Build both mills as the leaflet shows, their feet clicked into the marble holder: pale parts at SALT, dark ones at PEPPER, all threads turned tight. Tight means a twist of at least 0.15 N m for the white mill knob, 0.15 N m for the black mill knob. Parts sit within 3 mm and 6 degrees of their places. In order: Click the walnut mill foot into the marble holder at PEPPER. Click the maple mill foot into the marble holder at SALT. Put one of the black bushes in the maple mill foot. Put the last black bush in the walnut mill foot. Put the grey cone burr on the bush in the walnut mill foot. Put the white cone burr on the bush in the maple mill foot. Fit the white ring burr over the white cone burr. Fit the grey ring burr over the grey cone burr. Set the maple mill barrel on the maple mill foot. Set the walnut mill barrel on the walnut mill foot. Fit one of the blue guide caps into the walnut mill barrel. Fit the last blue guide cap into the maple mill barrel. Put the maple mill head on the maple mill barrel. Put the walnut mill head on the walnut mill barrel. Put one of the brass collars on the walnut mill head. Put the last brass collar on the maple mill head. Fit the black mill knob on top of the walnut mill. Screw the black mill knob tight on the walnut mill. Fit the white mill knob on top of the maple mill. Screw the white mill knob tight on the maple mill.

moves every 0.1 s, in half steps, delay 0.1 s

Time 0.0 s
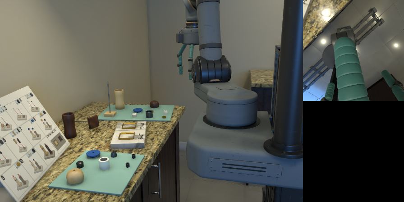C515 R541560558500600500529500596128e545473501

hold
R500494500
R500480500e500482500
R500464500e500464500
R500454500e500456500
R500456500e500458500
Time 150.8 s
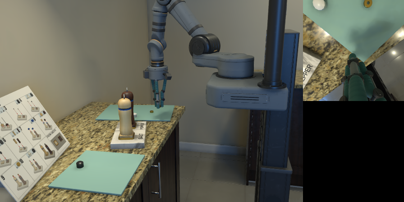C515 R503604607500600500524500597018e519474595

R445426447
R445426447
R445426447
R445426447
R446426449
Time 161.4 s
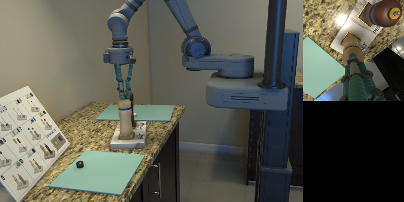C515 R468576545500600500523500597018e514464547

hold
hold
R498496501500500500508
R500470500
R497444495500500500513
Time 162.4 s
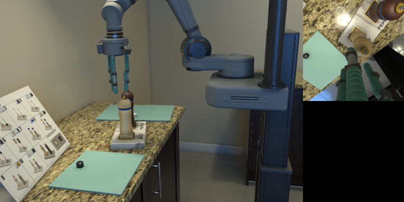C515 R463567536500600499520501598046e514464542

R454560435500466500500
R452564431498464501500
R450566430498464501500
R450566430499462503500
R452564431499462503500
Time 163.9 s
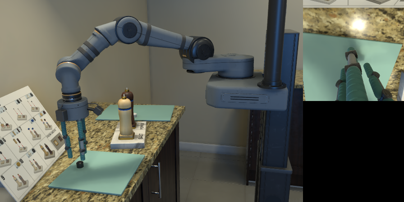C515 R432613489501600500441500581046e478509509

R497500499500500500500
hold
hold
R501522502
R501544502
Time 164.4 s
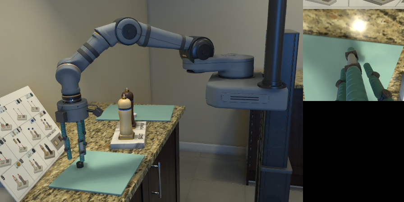C515 R431614489501600500441500581046e477509509

R500542500
R499528498500500500468
R499514498
hold
R500502500
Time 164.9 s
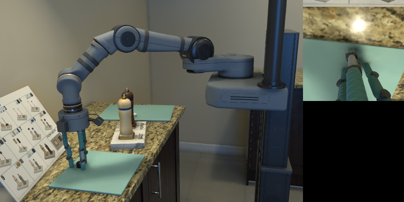C515 R431622489501600500441500581039e476515508

hold
hold
R503472508
R505444518500498500500
R508434542498488501500
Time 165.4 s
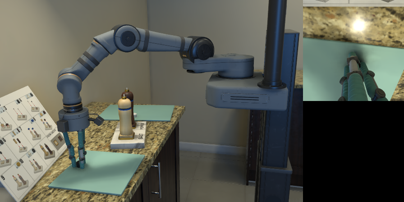C515 R431620490501600500441500581024e476513509

R516442566500478500500
R518448581501474497500
R519450585501474497500
R520450587501474497500
R523448588501472497500
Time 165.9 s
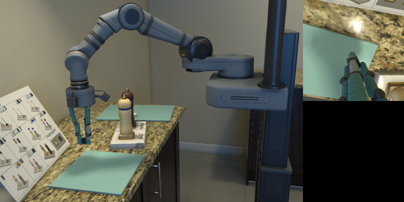C515 R435604507500600499427500568024e481496522

R522448590501472497500
R522450590502474499500
R523450588502472499500
R526448585502472499500
R532448584501472497500
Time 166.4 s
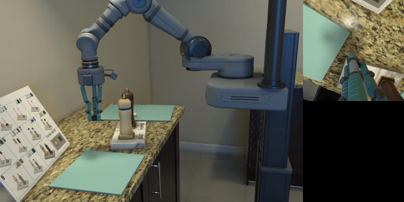C515 R441591531500600499412500547024e489483539

R538448582501472497500
R543448579502472499500
R548448576502472499500
R552446574501470497500
R553448573501470497500
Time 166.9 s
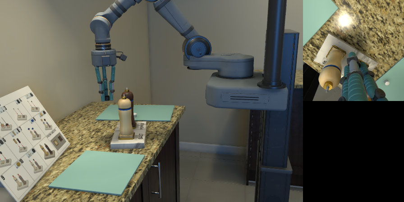C515 R451576552499600500403499522024e502472554

R555448572499470498500
R554450570499472498500
R549456562501474497500
R539468551502476499500
R523490533502486499500
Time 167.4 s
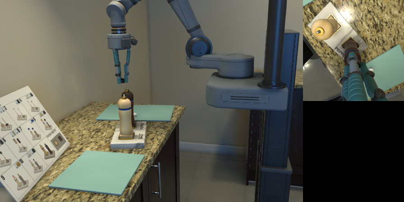C515 R465563571500600499400500495024e519465564

R510510515
R502514503
hold
R500500500
hold
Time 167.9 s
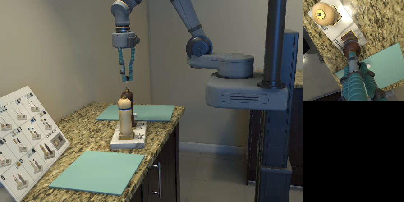C515 R469563576500600500401500489024e521464567

hold
hold
R500518500502500499500
R500536500
R499538498503500501500
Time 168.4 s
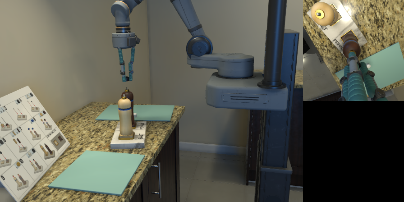C515 R469564576500600500401500489024e521464567

R497532499
R500524500
R501518502
R500512500
R500504500
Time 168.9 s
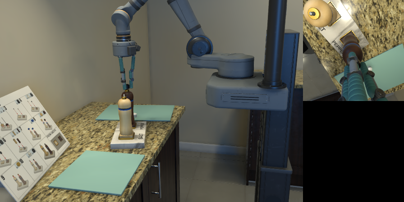C515 R469572576500600501401500489024e517466567

hold
hold
R498504501500546500500
R498504501498592501500
R498504501499610503500
R498504501499612503500
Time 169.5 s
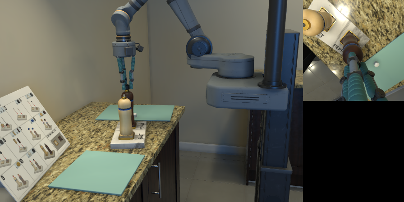C515 R469572576501600501402500522024e517466566

R498504501499610503500
R498504501499612503500
R498504501499612503500
R498504501502612503500
R498504501502612503500
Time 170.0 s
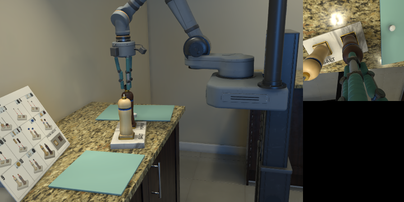C515 R469572576501600501469500595024e515465564

R498504501502612503500
R498504501502612503500
R499504503502612503500
R499504503502612503500
R499504503504610502500
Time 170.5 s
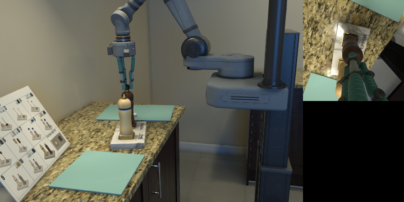C515 R469572576501600500567499575024e514465561

R499504503504612502500
R499504503504612502500
R501504502504612502500
R501504502503612501500
R501504502503612501500
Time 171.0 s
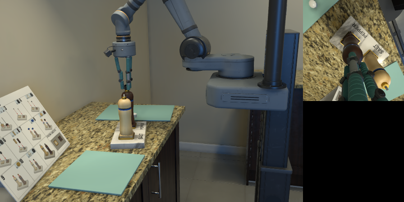C515 R469572576500600500598500481024e513465557

R501504502503612501500
R501504502503612501500
R501504502503612501500
R501504502503612501500
R501504502503604501511
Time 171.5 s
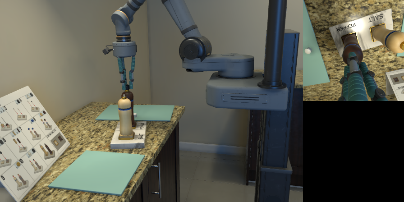C515 R469572576500600500534500406024e513466554

R501504502503566501500
hold
R500500500502504499500
R500498500502492499500
R500500500500454500500
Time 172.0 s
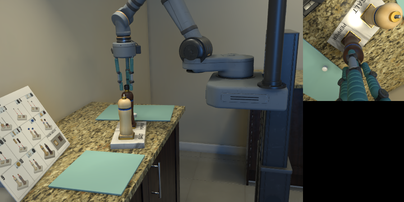C515 R469573576500600501484501401035e512467552

R500500500499414498500
R500500500499394498500
R498500501499390498500
R500500500499388498500
R500500500499390498500
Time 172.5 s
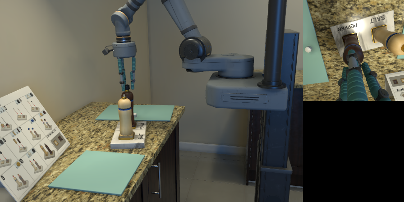C515 R469573576501600501556501417035e512466554

R500500500499390498500
R500500500499390498500
R500500500499390498500
R500500500499390498500
R500500500497390499500
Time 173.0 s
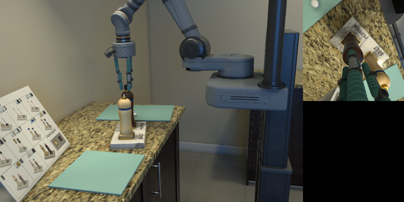C515 R469573576501600502600499506035e513465557

R500500500497390499500
R500500500499390498500
R500500500499390498500
R500500500499390498500
R498500501499390498500
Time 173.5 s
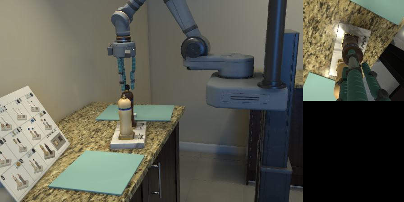C515 R469573576501600501546499589035e515465560

R499500503499390498500
R500502500499390498500
R500502500499390498500
R500500500499396498479
R500500500499430498500
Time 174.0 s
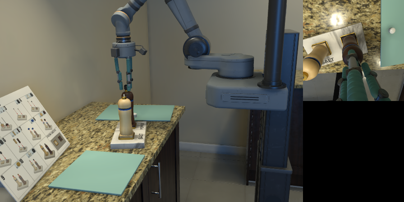C515 R469573576500600501447499585035e515465564

R500500500500470500500
R500500500500492500500
hold
hold
hold
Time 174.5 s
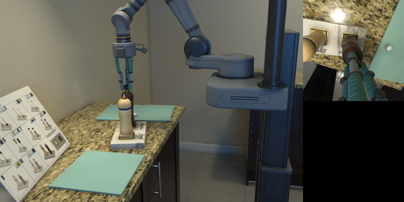C515 R469573576500600501422500563025e516466565

hold
R500500500500546500500
R500500500500592500500
R500500500501610502500
R500500500501610502500
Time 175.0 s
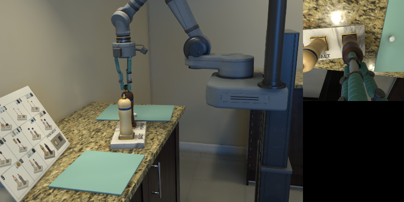C515 R469573576501600501447500585024e515465564

R498500501501610502500
R498500501502610503500
R498500501502610503500
R498500501502610503500
R498500501502610503500
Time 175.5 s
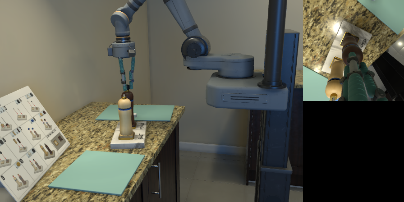C515 R469573576501600501546499589024e514465561

R498500501502610503500
R498500501502610503500
R498500501504610502500
R499500503504610502500
R501500502505610504500
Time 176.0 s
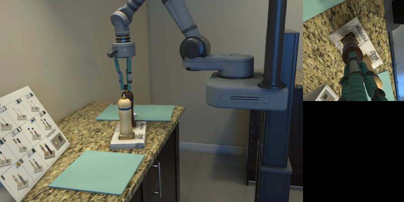C515 R469573576502600500600498505024e513466558

R501500502504610502500
R501500502504610502500
R501500502506610501500
R501500502506610501500
R501500502503610501500
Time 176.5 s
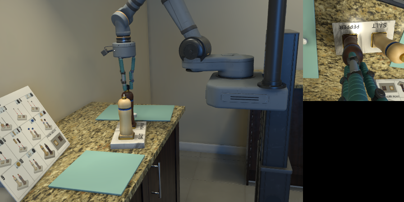C515 R469573576501600500555499417024e512466555

R501500502503604501511
R501500502504564500500
R501500502503524501500
hold
R497500499500492500500
